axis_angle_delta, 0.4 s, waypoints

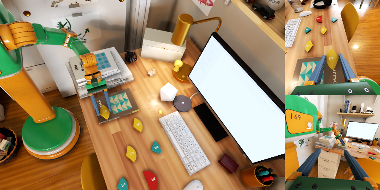R 314 -58 200, -33 94 -11, 94 33 1, 80. L 323 371 72, 69 1 -73, 0 -100 -2, 43. Camera 676 301 812, -42 31 -85, 41 90 12

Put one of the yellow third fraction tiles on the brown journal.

right position: 0.0 0.0 0.0; rotation: -0.19 -0.52 -0.83 0.1
left position: -2.7 0.5 -1.5; rotation: 0.01 1.00 0.07 0.5; gripper: 3.7
